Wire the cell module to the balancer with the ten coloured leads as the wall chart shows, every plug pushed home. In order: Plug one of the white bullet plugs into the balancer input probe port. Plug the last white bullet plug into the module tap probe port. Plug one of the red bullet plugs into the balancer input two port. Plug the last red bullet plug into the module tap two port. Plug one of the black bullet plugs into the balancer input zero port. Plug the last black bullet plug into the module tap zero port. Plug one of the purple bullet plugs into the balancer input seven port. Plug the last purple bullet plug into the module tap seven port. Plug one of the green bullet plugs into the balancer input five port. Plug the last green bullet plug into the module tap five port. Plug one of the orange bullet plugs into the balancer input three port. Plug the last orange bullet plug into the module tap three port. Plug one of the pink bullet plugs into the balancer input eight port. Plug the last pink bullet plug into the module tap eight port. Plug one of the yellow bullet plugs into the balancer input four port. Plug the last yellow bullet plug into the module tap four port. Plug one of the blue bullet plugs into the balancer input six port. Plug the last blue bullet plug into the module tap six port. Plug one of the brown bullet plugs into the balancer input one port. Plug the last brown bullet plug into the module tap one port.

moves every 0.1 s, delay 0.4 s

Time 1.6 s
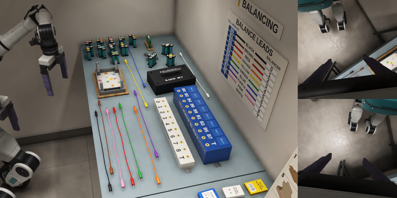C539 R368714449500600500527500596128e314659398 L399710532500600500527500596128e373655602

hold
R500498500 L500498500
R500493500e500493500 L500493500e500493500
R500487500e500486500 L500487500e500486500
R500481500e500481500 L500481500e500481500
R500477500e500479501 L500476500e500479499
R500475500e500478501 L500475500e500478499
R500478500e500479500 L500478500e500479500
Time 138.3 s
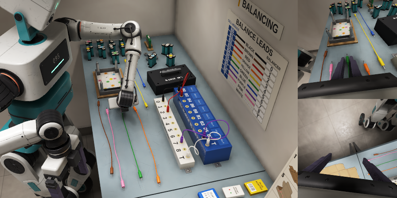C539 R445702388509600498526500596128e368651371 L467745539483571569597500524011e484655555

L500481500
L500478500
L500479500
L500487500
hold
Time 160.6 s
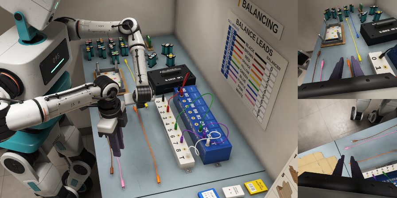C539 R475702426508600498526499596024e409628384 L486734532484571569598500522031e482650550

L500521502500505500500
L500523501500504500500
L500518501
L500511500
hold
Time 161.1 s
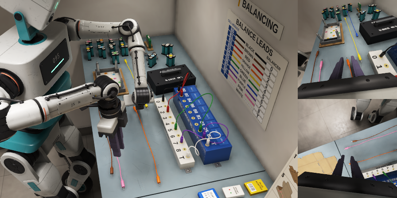C539 R475702426508600498526500596024e409628384 L486737533487571570598500518031e482652549

L500501500
L500500500500500500465
hold
hold
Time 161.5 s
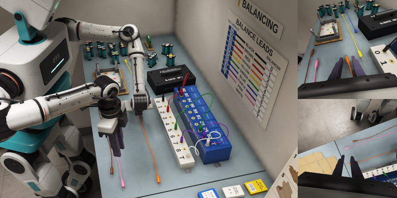C539 R475702426508600498526500596024e409628384 L486745533489570570599500515036e482656548

hold
hold
hold
L500498500
L500490500
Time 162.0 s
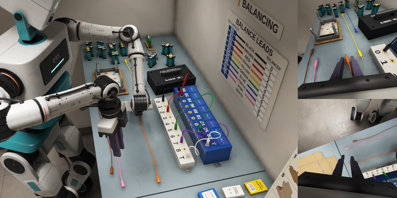C539 R475702426508600498526500596024e409628384 L486745533489570570599500515017e482657548

L500482500e500486503
L500478500e499481503
L500479501e500486504
L500487500e500493503
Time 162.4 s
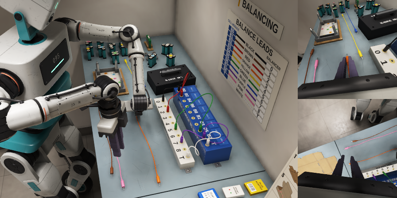C539 R475702426508600498526500596024e409628384 L486744533489570570599500515010e482656548

L500496500
L500500500
R501499500
hold
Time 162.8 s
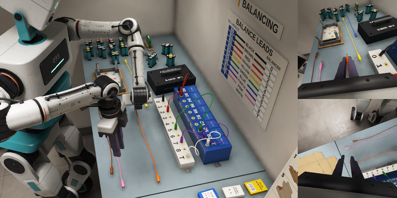C539 R475702426508600498526500596024e409628384 L486735533489571570599500515010e482650550

hold
L501496497496496499500
L502491494492491498500
L503483491486484496500
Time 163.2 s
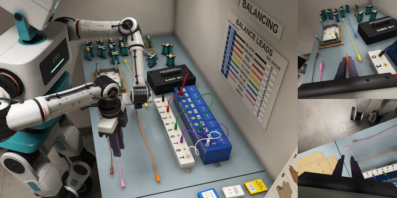C539 R476702426508600498526500596024e409628384 L486735533489570570599500515010e482649550

L505478488481477493500
L505474486479474491500
L505473485479474489500e491477549
L505473484479474486500e487477548
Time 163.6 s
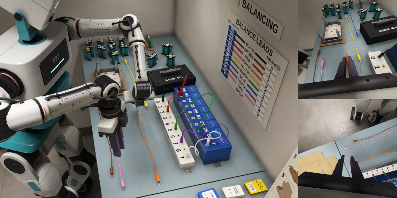C539 R476702426508600498526500596024e409628384 L486732531485577562597500524010e483648553

L506473484481473484500
L508476485483473482500
L512481485485473481500
L517487485488472481500
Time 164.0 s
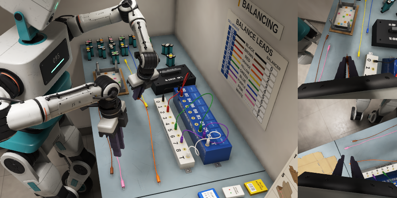C539 R476702426508600498526500596024e409628384 L488721525481594527580499560010e481638573

L522492487490471481500e492488505
L528499488492471480500e497488493
L531503488495471478500
L532505489498473477500
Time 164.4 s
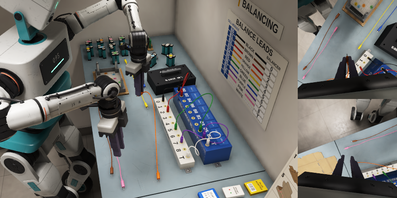C539 R476702426508600498526500596024e409628384 L493711518504600497548500588010e474631591

L531506489500475476500
L530510491501480477500
L528514494502485479500
L525520497503491483500e508513460
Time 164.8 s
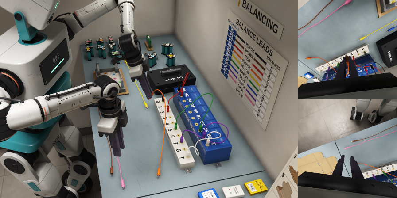C539 R476702426508600498526500596024e409628384 L505711512537593497507501600010e473626588

L522525499503496488500e507517470
L517528501501499494500e508524487
L513528503500500498500e510531502
L508521503
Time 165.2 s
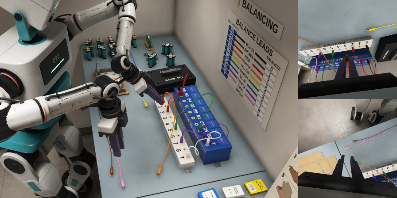C539 R476702426508600498526500596024e409628384 L518716508564576512480502598010e478627568

L504512502
L501505500
hold
hold
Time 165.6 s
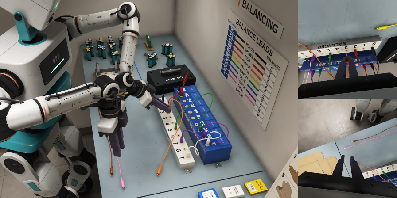C539 R476702426508600498526500596024e409628384 L525728509570570515478501597010e481637560

hold
hold
hold
hold
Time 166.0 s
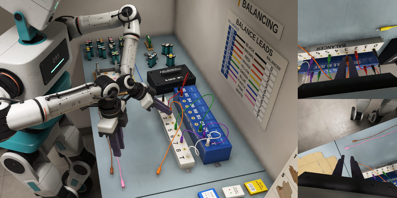C539 R476702426508600498526500596024e409628384 L526730509570570515478502598010e482640560

hold
L500502501
L501504501
L501506500
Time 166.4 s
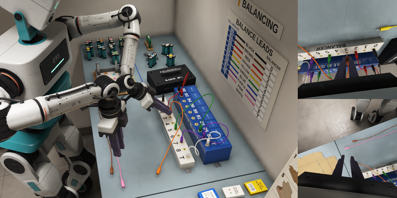C539 R476702426508600498526500596024e409628384 L526730509570570515478502598010e482640561

L500507500
L499507500
L500505500e501507501
L500504500e501506501
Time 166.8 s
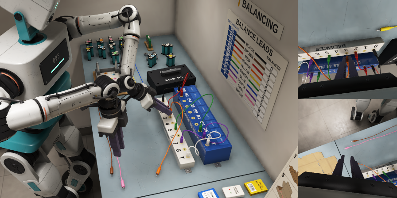C539 R476702426508600498526500596024e409628384 L526731509570570515478502597010e482640561

Le501504502
R500500500
hold
L500502500
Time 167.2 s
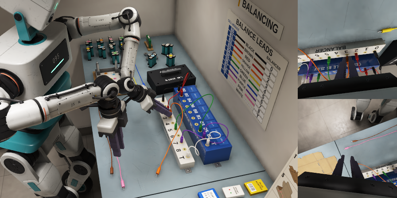C539 R475702426508600498526500596024e409628384 L526733509570569515478502597010e483643560

hold
L500503500
L500507500
L499511500
L499515500
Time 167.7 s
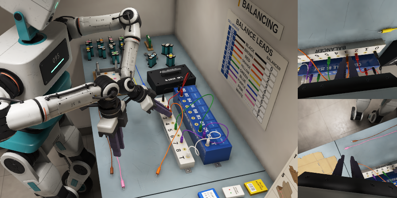C539 R475702426508600498526500596024e409628384 L526733509570569515478502597010e483643561

L498519500
hold
L498513500
L499507500
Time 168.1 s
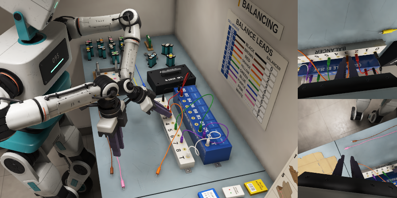C539 R475702426508600498526500596024e409628384 L526734509571568515478502597010e483644560

L500501500
L500500500
hold
hold
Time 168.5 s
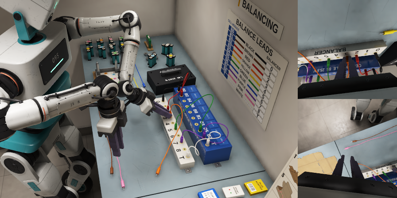C539 R475702426508600498526500596024e409628384 L526735509572567516477501597010e483646559

hold
L499500500500500501514
hold
hold
hold
